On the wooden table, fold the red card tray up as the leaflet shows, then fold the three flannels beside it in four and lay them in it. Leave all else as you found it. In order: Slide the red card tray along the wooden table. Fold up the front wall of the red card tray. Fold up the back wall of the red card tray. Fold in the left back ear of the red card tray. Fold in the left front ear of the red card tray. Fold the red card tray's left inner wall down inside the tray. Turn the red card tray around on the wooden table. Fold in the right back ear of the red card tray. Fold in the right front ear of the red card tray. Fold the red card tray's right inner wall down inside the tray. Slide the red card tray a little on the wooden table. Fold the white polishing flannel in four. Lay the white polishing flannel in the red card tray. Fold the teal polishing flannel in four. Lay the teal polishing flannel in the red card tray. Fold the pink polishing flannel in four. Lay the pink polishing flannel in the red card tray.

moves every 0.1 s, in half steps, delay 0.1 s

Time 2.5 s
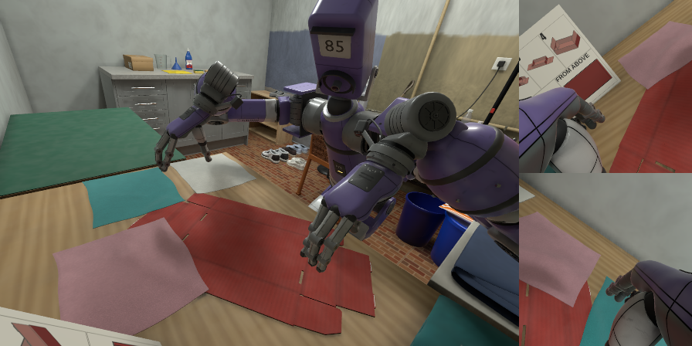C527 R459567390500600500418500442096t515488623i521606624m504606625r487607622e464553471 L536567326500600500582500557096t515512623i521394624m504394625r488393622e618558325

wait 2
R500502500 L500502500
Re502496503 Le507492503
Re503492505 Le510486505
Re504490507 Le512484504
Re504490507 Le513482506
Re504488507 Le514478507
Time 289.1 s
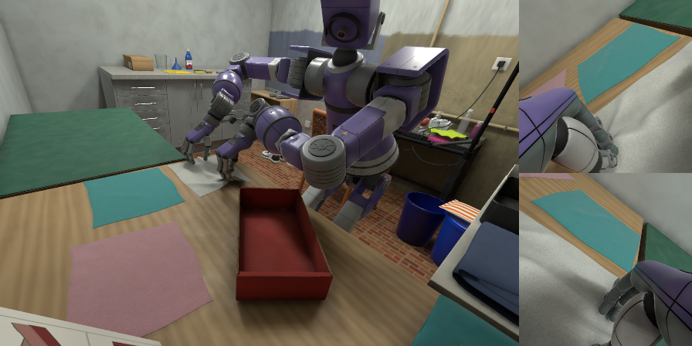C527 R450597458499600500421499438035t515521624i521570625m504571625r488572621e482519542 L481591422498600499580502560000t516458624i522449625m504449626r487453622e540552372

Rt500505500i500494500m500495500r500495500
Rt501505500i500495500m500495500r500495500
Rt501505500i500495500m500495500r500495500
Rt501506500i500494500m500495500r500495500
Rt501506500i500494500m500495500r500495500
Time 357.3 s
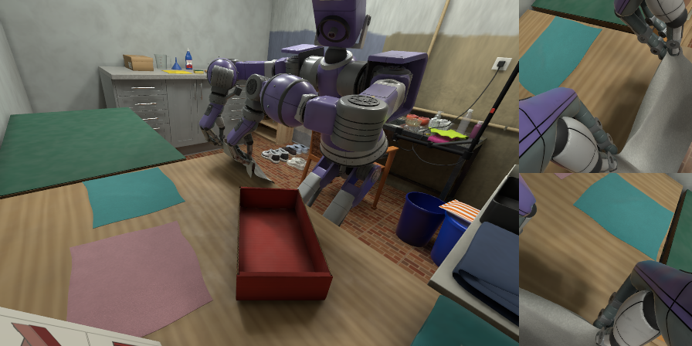C527 R469579459532593518428536441000t512538624i521549625m504551626r487547622e468525542 L495579428534593513592465516000t514461625i520448626m503450625r487453621e552528369

R464518471489500519500 L463516469491502520500
R464518471490498521500 L466518470491502520500
R467514471488498522500 L468514473494500523500
R469510475485500521500 L471510474493500526500
R471510478484500523500 L472510475494500528500
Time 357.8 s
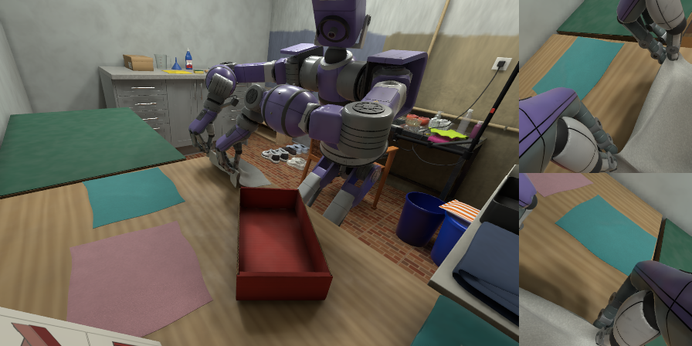C527 R458584450513599507423515437000t512538624i521549625m504551626r487547622e467528538 L484584420514599505597485518000t514461625i520448626m503450625r487453621e555531368

R473510477484500523500e501508502 L473510477494500528500
R473510477484500523500 L472510475493500526500e517514494
R470510476482500524500 L474510474493500526500e521512491
R470512476484502523500 L472510475492500529500
R474510479485502521500 L475512476493500526500
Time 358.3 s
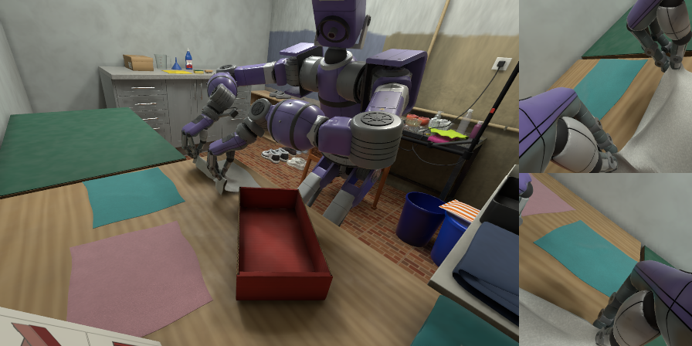C527 R450587443492599492423489437000t512538624i521549625m504551626r487547622e468531538 L476586412489599499598511517000t514461625i520448626m503450625r487453621e560535366

R484506487490500514500 L485508484495500515500
hold
hold
hold
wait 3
R503512501502500499500 L501510502502500499500
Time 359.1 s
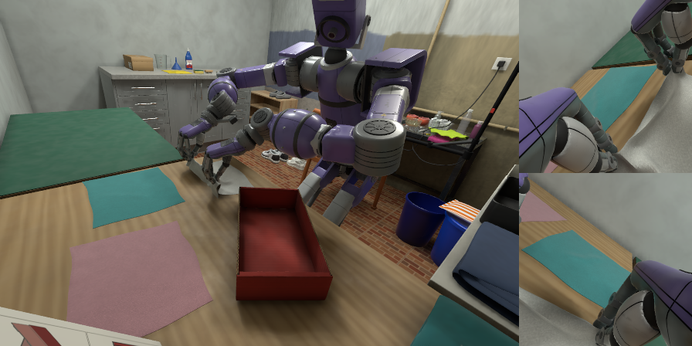C527 R446588441484598486424479438000t512538624i521549625m504551626r487547622e468534538 L472588410480598496596521517000t514461625i520448626m503450625r487453621e563539365

R504522502503500498500 L505522504501500497500
R504526502503500498500 L507528503499500496500
R502526503502500496500 L505526504501498494500
R501522502505500492500 L502522503502498492500
R500516500510500489500 L498514501501500487500
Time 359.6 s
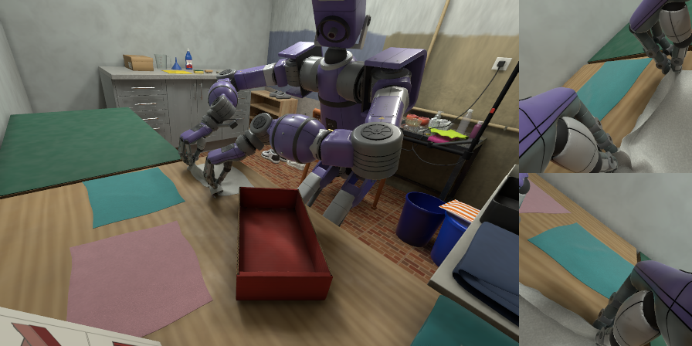C527 R447593441486598489424482438000t512538624i521549625m504551626r487547622e469536537 L474593411483598497597518517000t514461625i520448626m503450625r487453621e563541366

R500516500511500488500 L497512499503500486500
R499512498510500489500 L497512499505500485500e483486504
R497510499510500489500 L498512501502500484500
R499512498510500489500 L500512500503500486500
R500510500505500492500 L499508498502500492500
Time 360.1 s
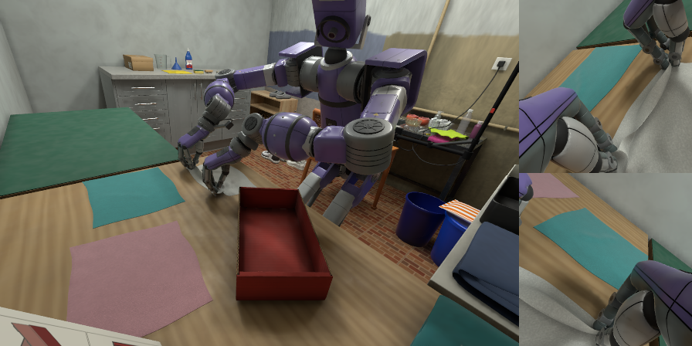C527 R447596442496600497423495437000t511538625i521548625m504551626r487547622e467536534 L474597411496600499598504518000t514461625i520448626m503450625r487453621e558539368

hold
hold
R497510499t505520493i499491496m500493497 L499508498m501504498
R496510498502500499500t505510496i500500499m500502499r499508501 L496508498t502490496i500505498m501496500r499491502
R495510496t504490500i501519503m500514500r499520502 L494506499t501511500i501483502m501486501r498478502
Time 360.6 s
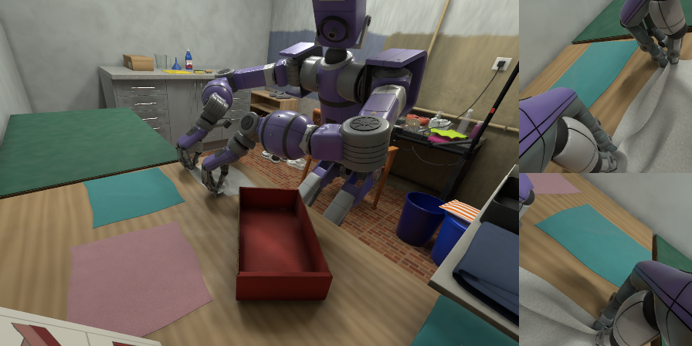C527 R447596441499600499423499437000t511538625i520548625m504551626r487547622e467535532 L474597411499600500598501518000t514461625i521448626m503450625r487453621e557539368

R493510497t504477500i501529502m500525501r499530501 L493506497t501525499i500476500m501474501r499472501
R493508497t504474500i500533500m500530501r500526499 L493508497t501528499i500470499m500477500r500475499
R493508497i500530497m500526499r501515498e498496494 L493508497t500520499i500472497m500478499r502486498
R494510494t500492499i500525494m501518498r501507498e497496492 L493508497t500508500i500479497m500481499r501492499
R494508494t500499500i500515496m501513499 L493506500i500487497m500484499
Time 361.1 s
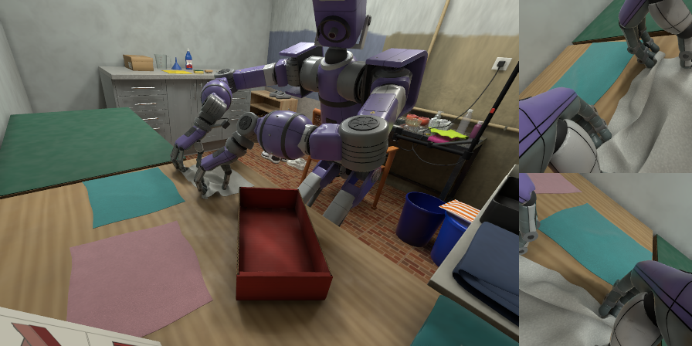C527 R446596440499600499423499437049t515513624i521577626m504578625r487579622e466535531 L472597410499600500598501518048t515486624i521422625m504425624r487422622e556539369

R495504496i500501500 L494504499i500499501r500498500
R495504496i500494503m500504501r500501500 L494504499i500507502
R495504496t500509500m499500501r500499500 L493506500t500495500i500506503m500496501
R493504497t501515499i500492502m499496502 L492504498t501488499i500508501m500503501
R492506495t501520497i500491500m500494501 L494506499t501482498i500509500m500507501
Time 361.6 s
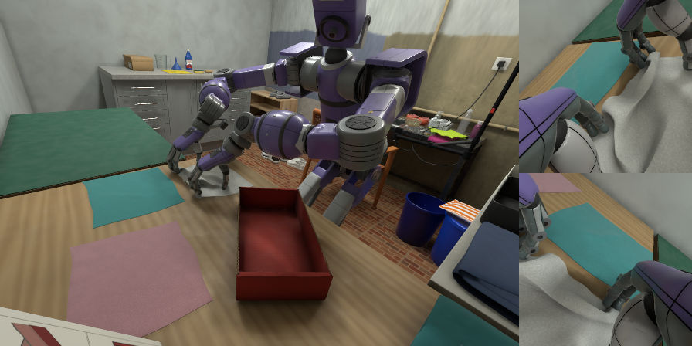C527 R445597439500600500422500437060t515511624i521584625m505589624r487582621e466535530 L470597410499600500598501518062t515489624i521415625m504409624r487419622e555539370

R492506495t501518497i500492500m500494501 L494506499t501482497i500509499m500509500
R495506496t500509499i500494500m500495501r500497500 L496506498i500509499m500507500r500503500
R496506498t500501501r500495500 L496506498t500496500i500506500m500506500r500505500
R496506498m500497501r500494500 L494504499t500502501r500506500
R496506498t500497501m500497501r500494500 L494504499t499504502r500505500
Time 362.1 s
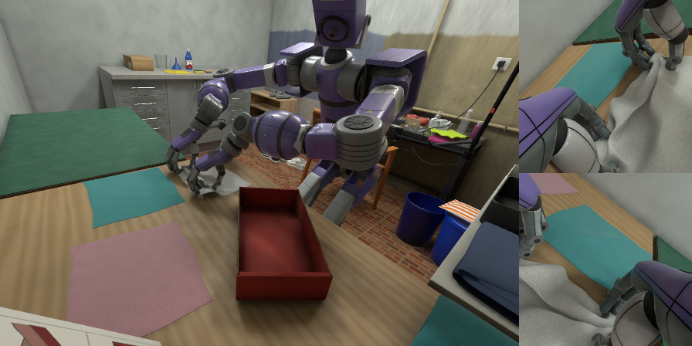C527 R443597438499600499423499437032t516531622i521574625m504581624r487578621e466535529 L469597410499600500598501518032t516469622i521425624m504418624r487421622e554539370

R495506496 L494506499m500502500r500505500
R495506496t500497501r500497500 L494506499t500503501
Lm500501501r500503500
Rr500498500
Lt500501500
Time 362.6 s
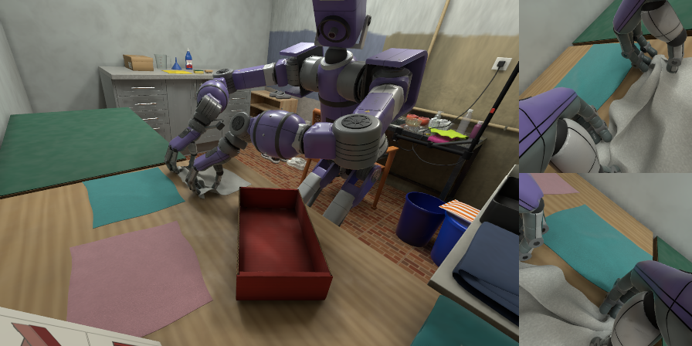C527 R442597437499600499423499437032t515528624i521573625m504576624r487571621e466535528 L467597410499600500598501518033t515473624i521429625m504421625r487428622e554539371

Rm500501501
R500504500t500498500 L500504500i500498501
R500496500t500495501i500503500m500503501r500503501 L500494500t500505501i500495501m500499500r500497500
R500484500t499488501i500507500m500505501r500509501 L500484500t500511501i500491501m500497500r500492500
R500476500t500485500i500509500m500507500r500512500 L499476498t500515501i500490500m500495500r500488500
R502476503t500487500r500510499 L503476501t500512500i500492500
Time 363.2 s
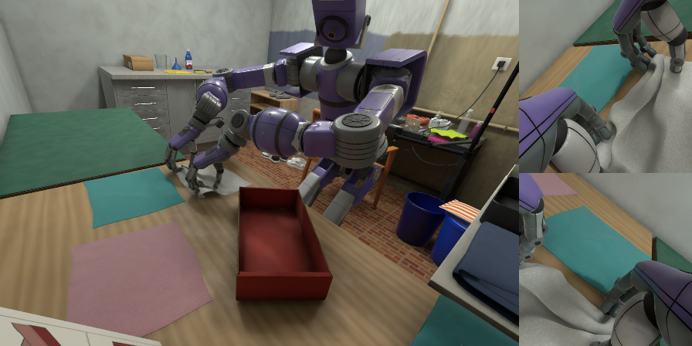C527 R442594437500600500422499437043t515520625i521578625m504579625r487576622e465534528 L467595410499600500598501518044t515480625i521423626m504420625r487424622e553538370

R511478510 L516478502500490500500e505486492
R521482517t500497500r500502500 L531482504500480500500e509492492
R527484523 L539482505500476500500e508498495
R530484524500498500500 L539484505500474500500e508498495
R529484522 L538484506500476500500
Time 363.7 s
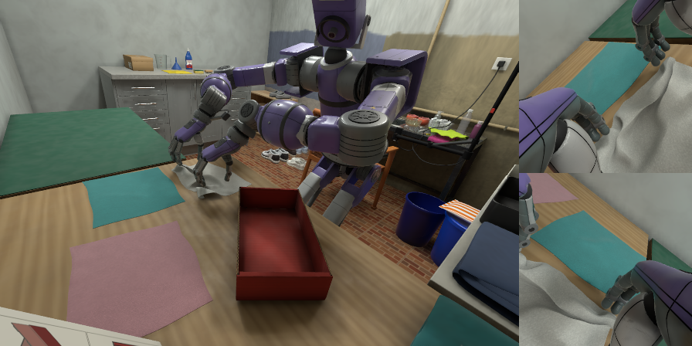C527 R447589441499600500423499437058t515511624i521583625m504583625r487584622e466532532 L474589411499600500595501532058t515490624i521417626m504417625r487416622e555536369

R526484521 L538484506499476498500
R527484523 L539484505499476498500
R529484522 L539486505502476499500
R529486522 L539486505502476499500
R526486521500498500500 L535486506499476498500
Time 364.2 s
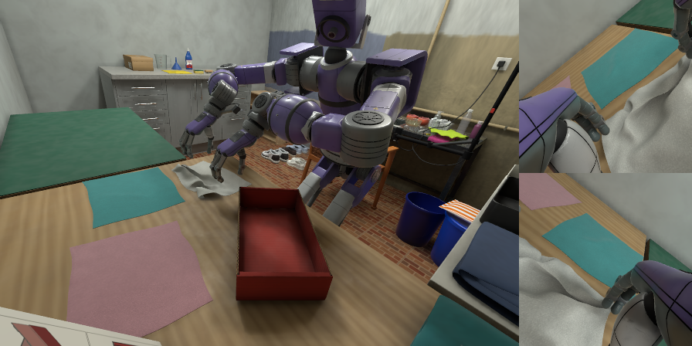C527 R455584447499600499423499436058t515511624i521583625m504583625r487584622e468530539 L485585412499600500585501553058t515490624i521417626m504417625r487416622e557536368

R516492513 L521490503499486498500
hold
hold
hold
hold
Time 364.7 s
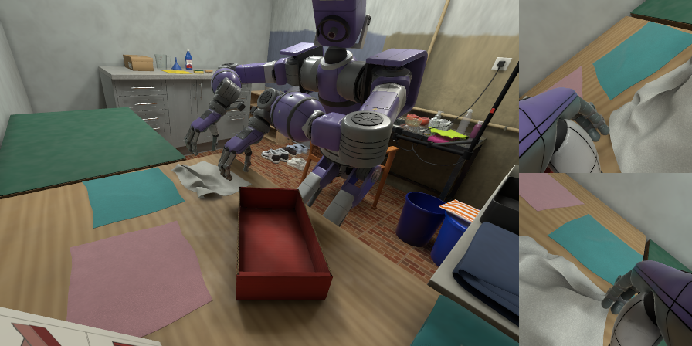C527 R458583450499600499424499436058t515511624i521583625m504583625r487584622e469529542 L489583412500600500580501560058t515490624i521417626m504417625r487416622e556536368

hold
R487500499502486499500 L495502508500512500500
R476502499503472498500e502484511 L492502513500526500500e506490494
R473502499503466498500 L490502514500530500500e508486490
R473500499503466498500 L492500513500530500500
R473500499503466498500 L490500514500530500500
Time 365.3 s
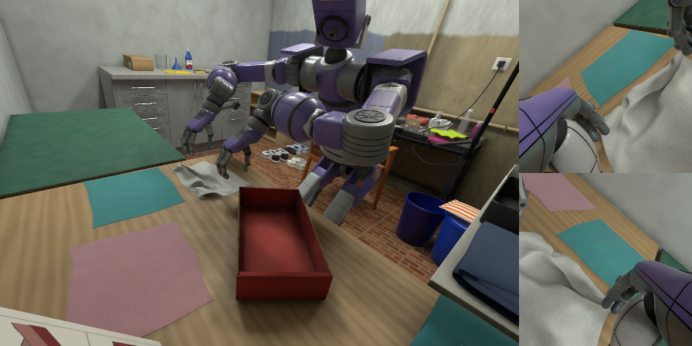C527 R454583449500600501436501423058t515511624i521583625m504583625r487584622e469527543 L487583415500600500588501547058t515490624i521417626m504417625r487416622e557534367

R473500499503466498500 L490502514500532500500
R473502499503466498500 L490502514500532500500
R473502499503468498500 L491500515501530502500
R473500499503468498500 L487502520501528502500
R475500498503466498500 L482506524502528499500
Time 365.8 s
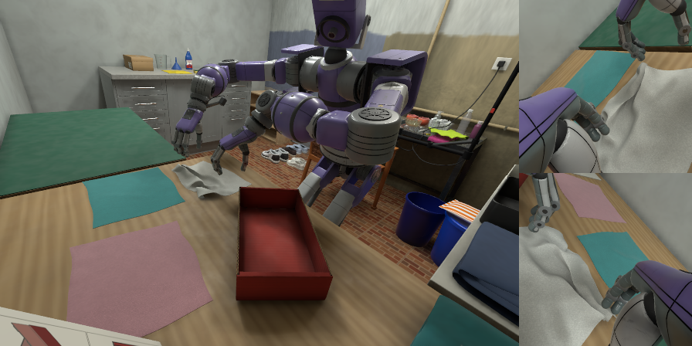C527 R446584449501600505463506407058t515511624i521583625m504583625r487584622e468525542 L484583419499600499598501519058t515490624i521417626m504417625r487416622e559533366

R481502496502470499500 L481506526502528499500
R484504494502472499500 L481504526500528500500e486492507
R487504492503472501500 L480504528500530500500e482492509
R486504493503472501500 L480504528501530502500e484494508
R486504493503472501500 L480506528501528502500
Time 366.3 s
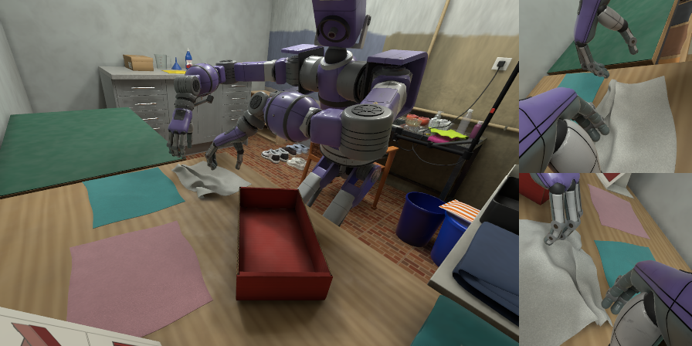C527 R441584448501600508492508401058t515511624i521583625m504583625r487584622e467526537 L479585426500600500600500491058t515490624i521417626m504417625r487416622e555532368

R487504492503474501500e491498472 L481506526500528500500
R487504492503474501500 L481506526500530500500
R486502493503472501500 L480504528500530500500
R486504493503472501500 L480504528500528500500
R488508493503476501500 L481504529501528502500
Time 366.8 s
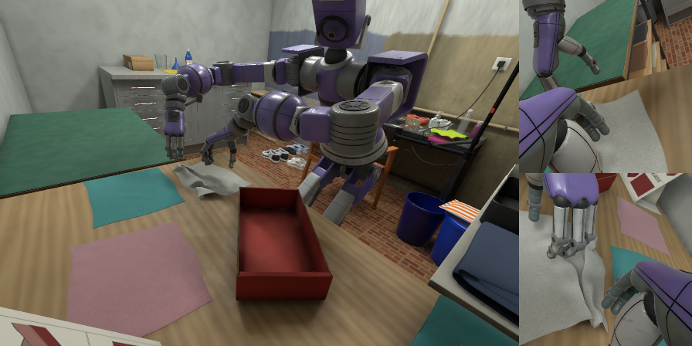C527 R437585446498599510518511402058t515511624i521583625m504583625r487584622e464527529 L474586433500600500593500464058t515490624i521417626m504417625r487416622e550531371

R493528497503486501500 L483506528503528501500
R499546498 L481510526500526500500
R500538500 L480528528500516500500
R500524500 L481546526500506500500e477520527
R500516500 L491540515
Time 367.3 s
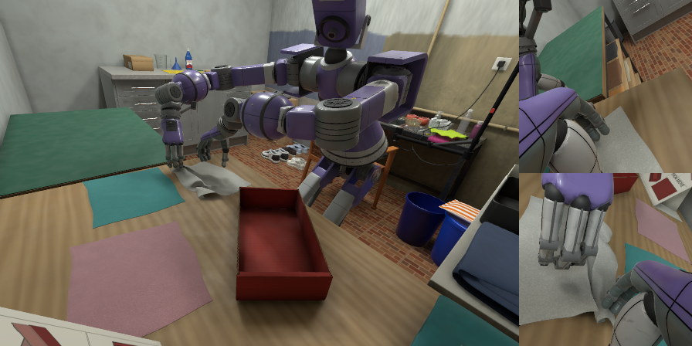C527 R435593445497599512529512405058t515511624i521583625m504583625r487584622e464531524 L468590441499600500582501443058t515490624i521417626m504417625r487416622e543533377

R500514500 L498524504
R500508500 L500516500
L500514500
R500502500i501501500 L500508500
hold
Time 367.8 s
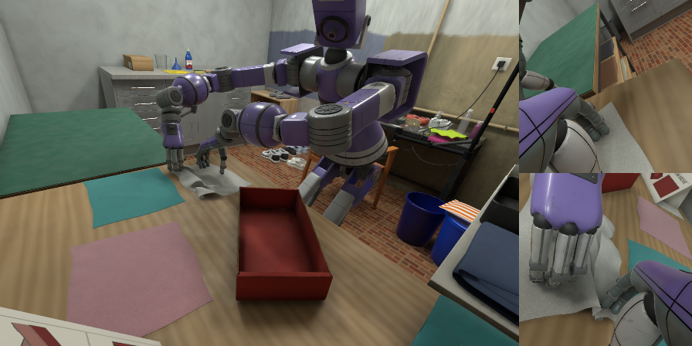C527 R435595445496599512529512405057t515511624i521582625m504583625r487584622e464532523 L467597443499600500582501443058t515490624i521417625m504417625r487416622e541536380

hold
Ri500502500 L506506501500504500500
L510506505500508500500t500499500i501500500
L513506506502510499500
Ri500502501 L515506505502510499500
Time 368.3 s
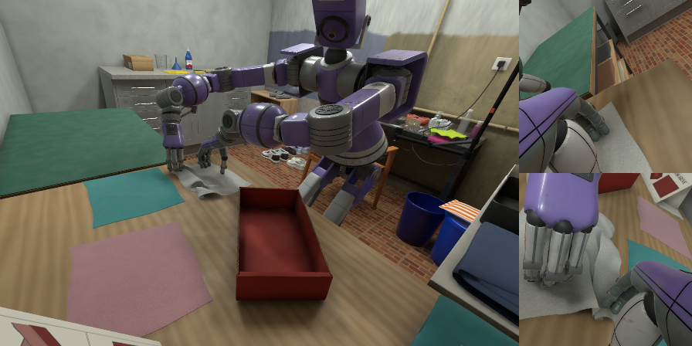C527 R435595445496599512529512405058t515510624i521583625m504583625r487584622e464532523 L468597444499600500579501439057t514489624i521417625m504417625r487416622e542536379

L515506505499510498500
L515506505499510498500t502501500
L515506505502510499500
L517506504502510499500t502501500
Ri501503500 L517506504499510498500
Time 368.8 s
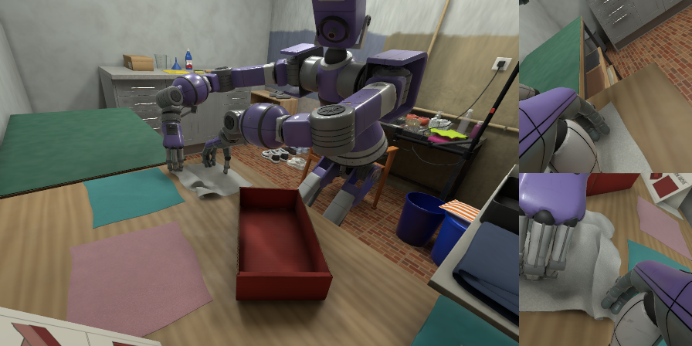C527 R435595445496599512529512405058t515510624i521582626m504583625r487584622e464532523 L471597445499600501574501432057t514489624i521417625m504416625r487416622e543536379

L517506504499510498500t502502501i499501500
Ri501503499 L517506504500510500500
L517506504502510499500
L516506502501508497500t502502500
L516506502501510497500i501500500
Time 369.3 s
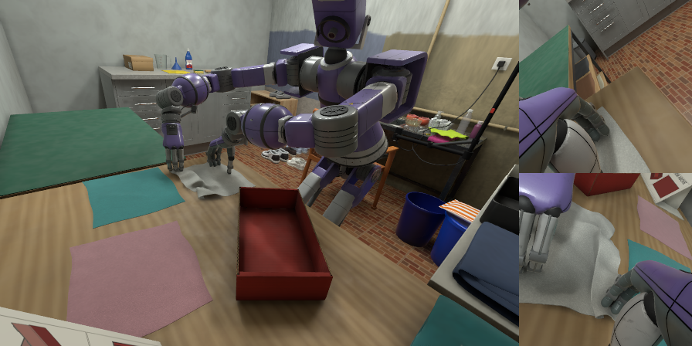C527 R435595445497599512529512405058t515510624i522584625m504583625r487584622e464532523 L475597446499600500567501426057t514489625i520417625m504416625r487416622e544536377

Ri499501500 L517506504500510500500
Ri499500500 L516506502500508500500t502502500
Ri499499501 L510506501i500499500
Rm499500501
L504506499502502499500
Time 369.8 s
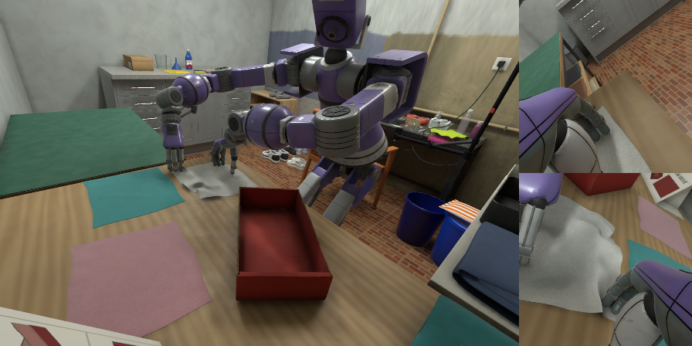C527 R435595445496599512529512405059t515510624i521585625m504583625r487584622e464532523 L478597447499600500562501422058t515490624i521417625m504417625r487416622e545536377

Ri500499500
Ri500499500 L502506499
R498498501t500501500i500498500m500499500r500499500 L502502499t501501500r500501500
R498482501t500504500i500499500r500495500 L502486499t500495500i500503500m500502500r500506500
R500466500t500508500i500497500m500497500 L502470496500498500500t500489500i500506500m500503500e500476493
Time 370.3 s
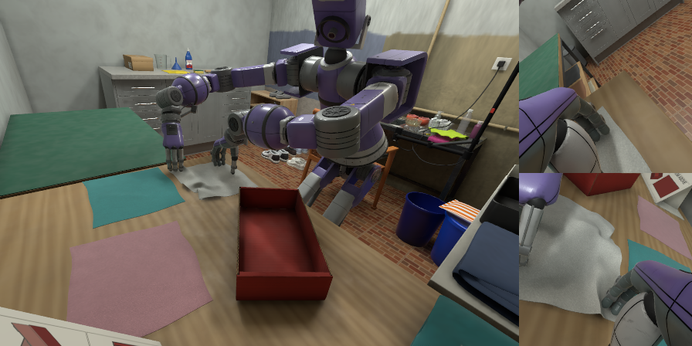C527 R435595445497599512529512405057t515511624i521583626m504583626r487583622e464532523 L478597447500600501561501421058t516490624i521417625m504417625r487417622e545536377

R506470501497508499500t499500500i500499500m501500500r500501500 L504468488500486500500t500485498i500508499m500504499
R509482503497518499500t500498500r500503500 L508478476500476500500t499503500i500499500m500499500r500496500
R509488506497522499500m500501500e503486527 L509486470500472500500m500498500
R508488505497520499500 L508488476500474500500
L506494487t500504500i500498500
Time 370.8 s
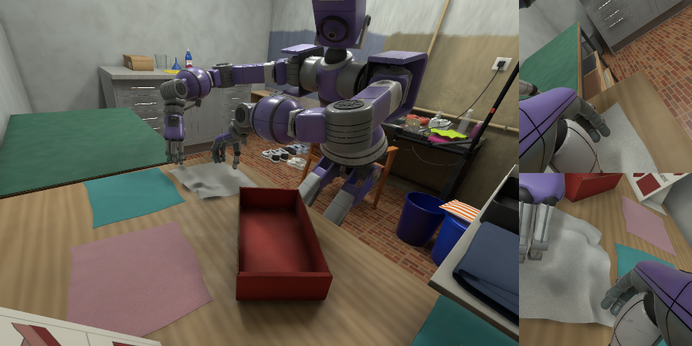C527 R437588446498599510517510402055t515512624i521582626m504582626r487583622e464529528 L480590442499600500574501433053t515487624i521419625m504418625r487418622e548531372

hold
hold
R504494502497510499500 L503494486500488500500
R510488505497522499500 L509488473500474500500
R513486506497524499500 L511484469500470500500
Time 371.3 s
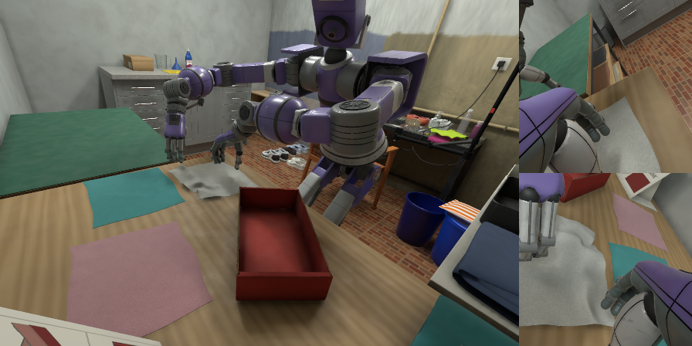C527 R438587446499600509508509401055t515512624i521582626m504582626r487583622e465528531 L481589439499600500581501441056t515489624i521418625m504418625r487417622e551531370

R512488504496524501500 L511486469500470500500
R511492502496524501500 L508486468500470500500
R514496500496524501500 L508488468499470498500
R516500499496526501500 L506492470499470498500
R517500496496524501500 L503496472500470500500
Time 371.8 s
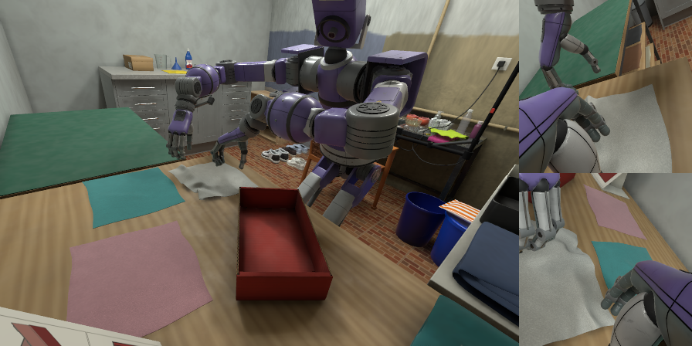C527 R442585447500600505485505401055t515512624i521582626m504582626r487583622e467526538 L484585430500600500594500467056t515489624i521418625m504418625r487417622e557531366

R515500497496524501500 L500500471500470500500e510498493
R515500497496526501500 L503502472500470500500
R516500499497526502500 L503500472500470500500
R516498499497524502500 L501500473500470500500
R512500497497522499500 L501500473499470498500
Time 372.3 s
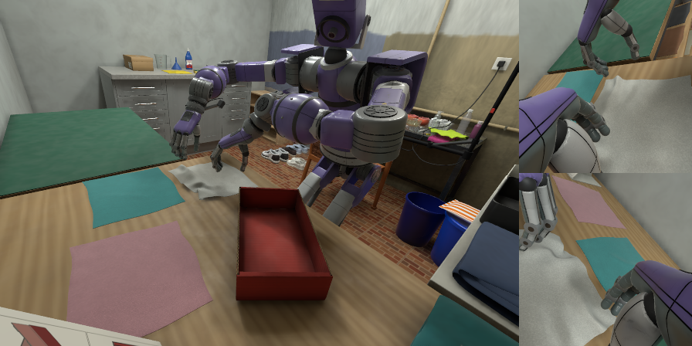C527 R446585446500600501461501408055t515512624i521582626m504582626r487583622e468526541 L484585422499600501600501496056t515489624i521418625m504418625r487417622e560532365

R511506498498522501500 L501498473499470498500
R511508498500520500500e499502498 L500498471500472500500
R509506496500520500500e496498491 L500500471498472501500
R508504497500520500500 L503500472498470501500
R509504499500520500500 L502500475500470500500
